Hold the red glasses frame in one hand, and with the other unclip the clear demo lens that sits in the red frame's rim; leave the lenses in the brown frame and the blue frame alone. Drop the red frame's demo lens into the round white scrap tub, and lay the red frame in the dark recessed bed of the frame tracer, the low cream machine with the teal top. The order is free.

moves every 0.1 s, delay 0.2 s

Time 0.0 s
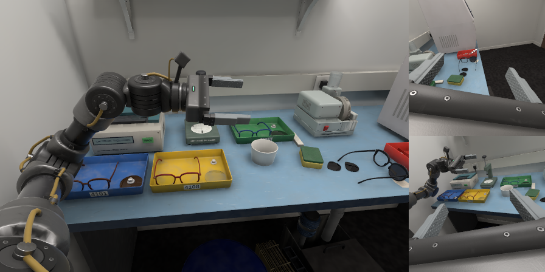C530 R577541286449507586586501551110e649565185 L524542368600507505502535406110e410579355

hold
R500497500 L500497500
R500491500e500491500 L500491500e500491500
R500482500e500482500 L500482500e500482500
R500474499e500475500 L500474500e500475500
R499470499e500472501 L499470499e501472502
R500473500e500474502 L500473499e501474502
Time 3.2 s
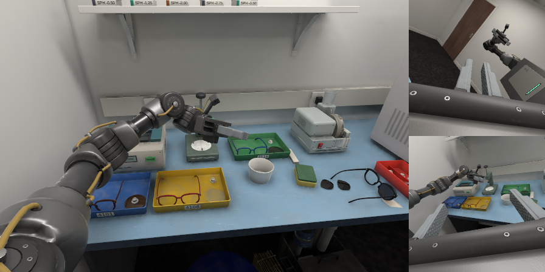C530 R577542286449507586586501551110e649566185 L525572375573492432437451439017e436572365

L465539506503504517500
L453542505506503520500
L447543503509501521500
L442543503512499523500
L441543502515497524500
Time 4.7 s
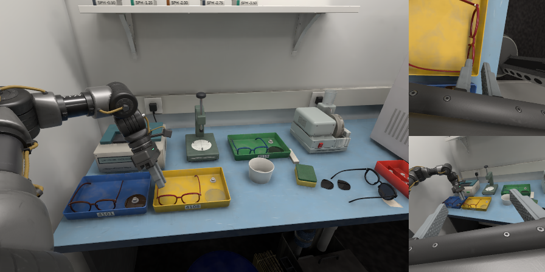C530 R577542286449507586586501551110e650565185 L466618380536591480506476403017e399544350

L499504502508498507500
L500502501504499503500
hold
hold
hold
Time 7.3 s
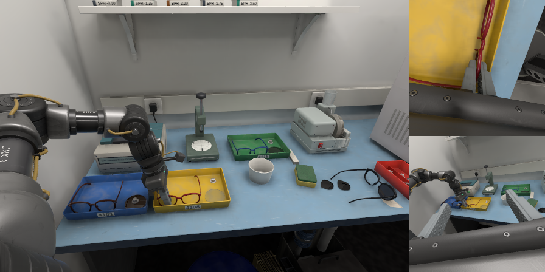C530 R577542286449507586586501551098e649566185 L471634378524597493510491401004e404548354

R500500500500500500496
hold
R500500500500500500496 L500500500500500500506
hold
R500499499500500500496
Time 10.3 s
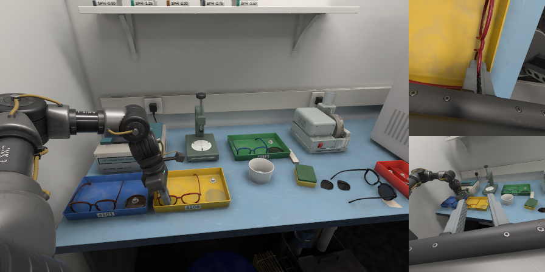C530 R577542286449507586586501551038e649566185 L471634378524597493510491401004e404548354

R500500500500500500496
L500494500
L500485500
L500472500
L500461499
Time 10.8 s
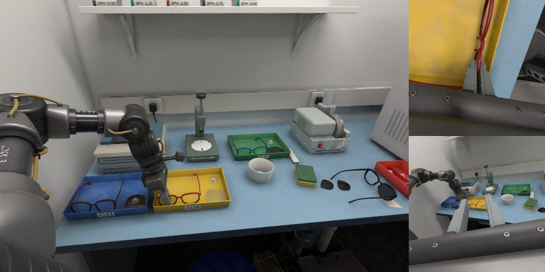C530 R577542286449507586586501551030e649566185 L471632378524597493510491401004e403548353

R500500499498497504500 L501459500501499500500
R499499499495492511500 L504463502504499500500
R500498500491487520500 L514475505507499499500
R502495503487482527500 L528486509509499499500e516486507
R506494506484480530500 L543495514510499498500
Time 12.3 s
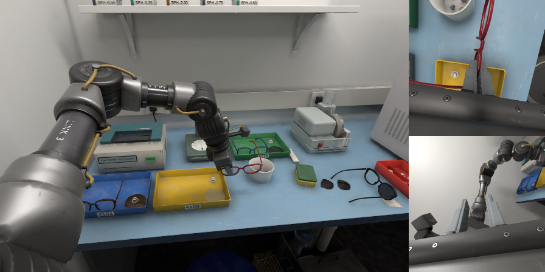C530 R584535302411482542510583555030e645579212 L528616396534592518500520402004e448536366

R494503546483488510500 L563494524508515491500
R490506553483489508500 L558488524510518489500
R484509558482491506500 L550483523510521487500
R479513560483493503500 L537478520511522486500
R474515559484495501500 L522474517511523484500
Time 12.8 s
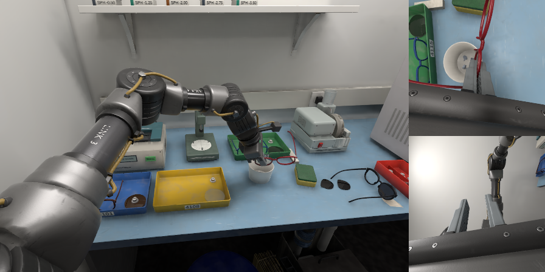C530 R581537324407478530487595530030e637574237 L557613407552583519479534409004e466540366

R470517557486497499500 L509469513512523483500
R467519556487499497500 L498466509512524481500
R465521555488501495500 L489463506512524480500
R465522554488503493500 L481462502513525478500
R465523551489505491500 L475460499514525475500
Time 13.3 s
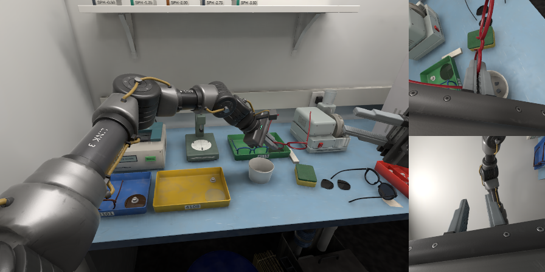C530 R567546352405486528488599506030e620562261 L562599413578563508460559430004e458543367

R466523547490507490500 L471460496514524474500
R468522542492509489500 L469461494513523472500
R472520537493510489500 L470462492513522471500
R477517531494511488500 L473468491513521471500
R482515526495513488500 L478471490513519470500
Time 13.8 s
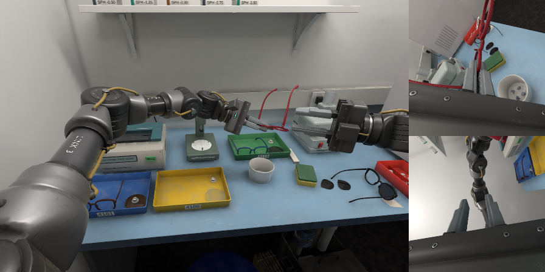C530 R551556373408506538503600491030e600552276 L549580411595526484470587461004e441552367

R487513520496513488500 L483476490511517470500
R493509513497512489500 L489482491509514472500e527546498
R497505508498510490500 L494488492507511477500e534541498
R500502504499508492500 L498494493505508482500
R501501501500505495500 L500497495503505488500
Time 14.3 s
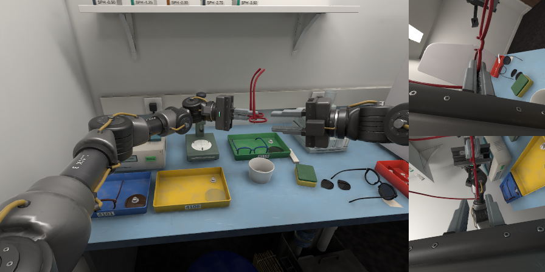C530 R545562382419525554518597483030e596549277 L542569407591488461505598482004e447570367

L501499497501503494500
hold
R500500500
R500500500
L501499500
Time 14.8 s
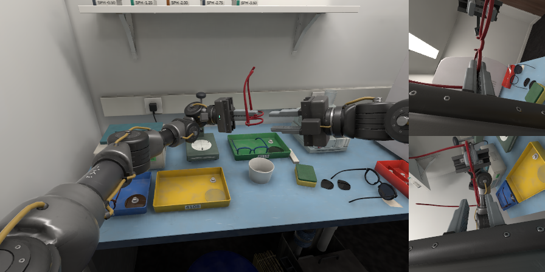C530 R545562382423529557522596482030e598549277 L541568406588480456515598485004e453576366

L505497497500498500500
L510496494501497500500
L515494490501496500500
L518493487501497500500
L520492485
L520492484
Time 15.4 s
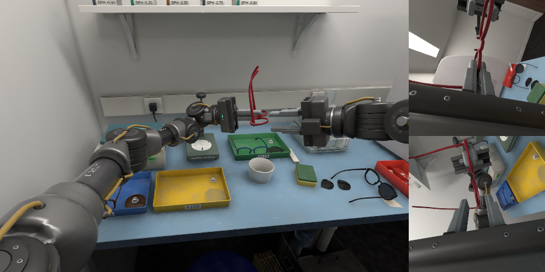C530 R545562382423529557522596482030e598549277 L546567404589480459515598486004e451573367

L519492485
L517493487
L513495490
L509496492
L505497495
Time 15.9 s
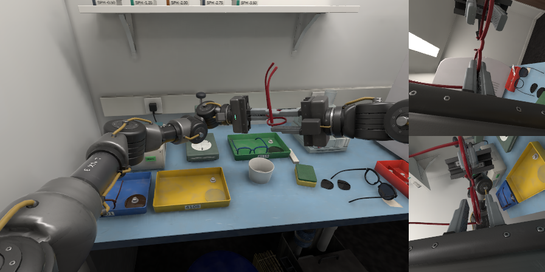C530 R545562382423529557522596482030e598549277 L555563397590480460515598486004e451569367

hold
hold
R500500500500500500470 L500500500500500500490
hold
hold
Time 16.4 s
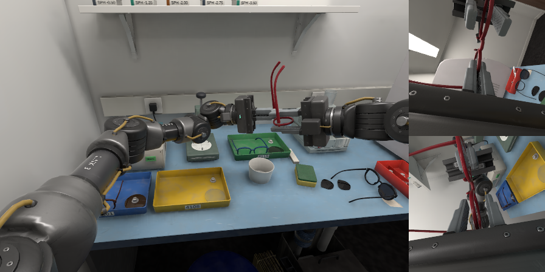C530 R545562382423529557522596482030e598549277 L556563395590480460515598486004e451568368

hold
hold
hold
hold
hold
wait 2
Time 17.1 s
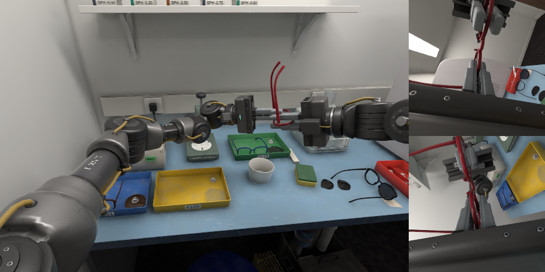C530 R545562382423529557522596482004e598549277 L557563395590480460515598486003e451568368

L500500500500500501500
L500501499502500504500
L501502499504500508500
L501503499507501513500
L501504499508501515500
L500503499507501513500
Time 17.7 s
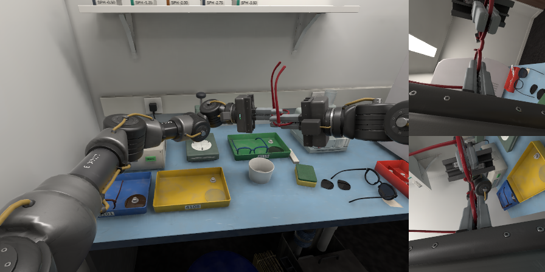C530 R545563382423528557521596482004e598549277 L557563395591487460509599489003e450562368

L500503499506501510500
L500502500
hold
hold
hold
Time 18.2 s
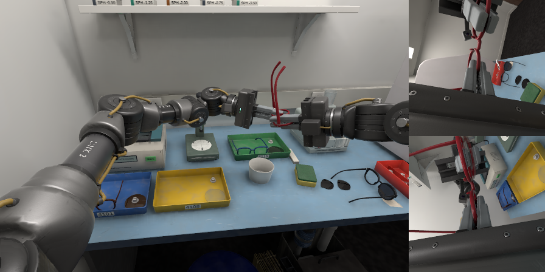C530 R545562382423528557522596483004e598549277 L557564395590504457494600496004e450554368

R500499499
hold
L500501500502499500517
L500501500
hold
hold
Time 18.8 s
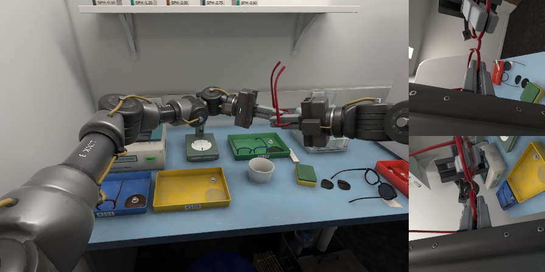C530 R545562382423528557522596482004e598549277 L556564395591504458494600497004e450554368

hold
hold
hold
L500499500501500500500
L498499500
L495499502
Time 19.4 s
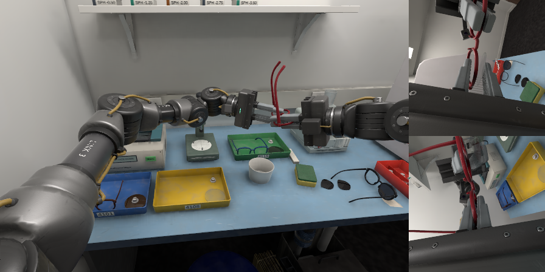C530 R545562382423529557522596482004e598549277 L557565395591505458494600498021e450554368

L490498505
L486498507
L483498508
L481499509
L481499508e495501500
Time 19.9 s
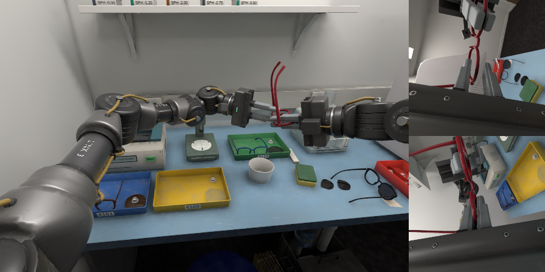C530 R545562382423529557522596482004e598549277 L552564397591505458493600498021e447554368

L483500507e496502500
L487500506
L490499505
L494499503
hold
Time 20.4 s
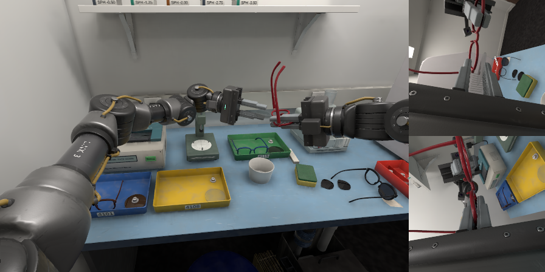C530 R545562382423529557522596482004e598549277 L545564401591505458493600498021e445555368

hold
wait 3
L500499499500500500479
hold
hold
L500500500
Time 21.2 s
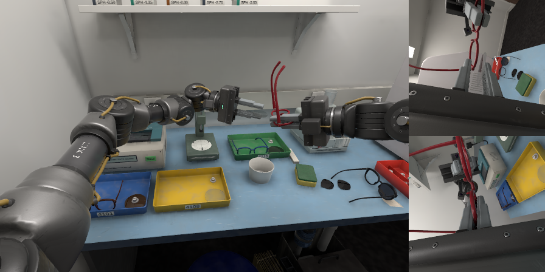C530 R545562382423529557522596482004e598549277 L544564401591505458494600498015e445555368

hold
hold
L498501501497498503500
L495502504491495507500
L493507507484490512500
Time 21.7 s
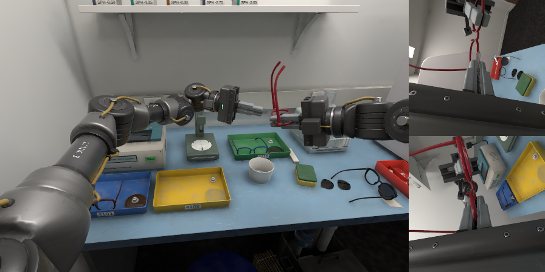C530 R545562382423529557522596482004e598549277 L543564402591505458493600497002e444554368

L495514510477486517500
L500525512472482520500
L507533513469479521500
L512540512467477521500
L516542512467476520500
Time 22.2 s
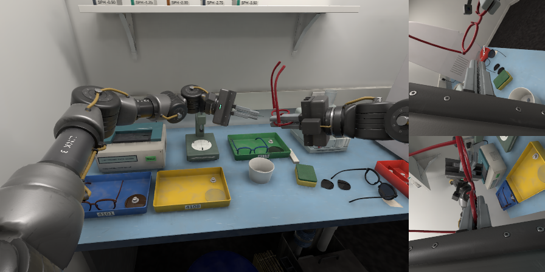C530 R545562382423529557522596482004e598549277 L543572406596517476473586456002e437548366

L518543512468474518500
L519543511469473517500
L517542510470472516500
L516540510470471515500
L514539510471469514500
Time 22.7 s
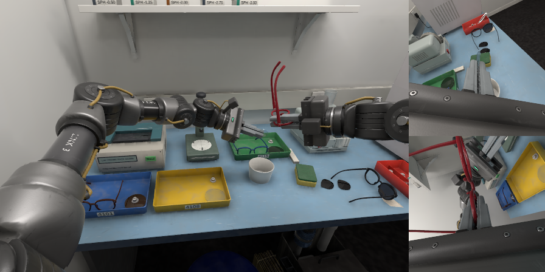C530 R545562382423529557522596482004e598549277 L551593412592539501483542411002e441547367

L510539509473468512500
L507537508475469511500
L504534506479471509500
L501529504483475508500
L499523502488480506500
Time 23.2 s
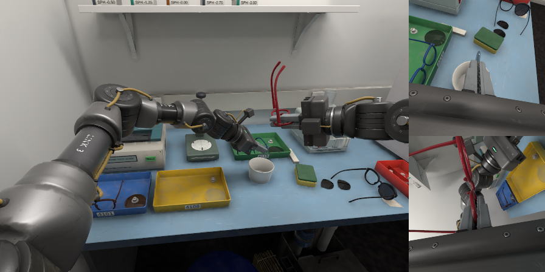C530 R545562382423529557522596482004e598549277 L555611416576561522527500404002e451549368

L499514501493487503500
L499507500
hold
hold
hold
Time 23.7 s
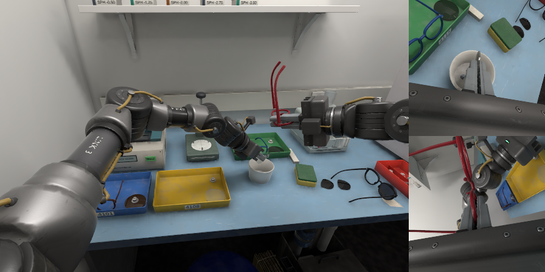C530 R545562382423529557522596482004e598549277 L555618417568568529546491412002e455550368

hold
hold
L500499500500500500534
hold
hold
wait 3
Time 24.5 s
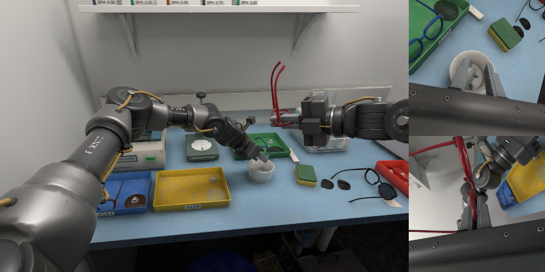C530 R545562382423529557522596482004e598549277 L555618417568568529546491412036e455550368

L500494498499502500500
L500483496499506499500
L497468490500511498500
L492457481500514497500e477477497
L486451471500516496500e470475496
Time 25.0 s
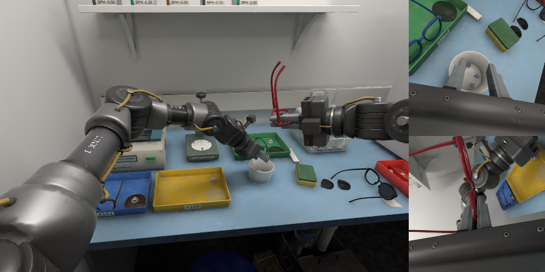C530 R545562382423529557522596482004e598549277 L555614416570567525542490410036e453547368

L481450464499516496500e464476494
L476452461499516495500e460479492
L474453460499515495500e457483490
L472454460499513496500e458485488
L471453460499513496500e460487487
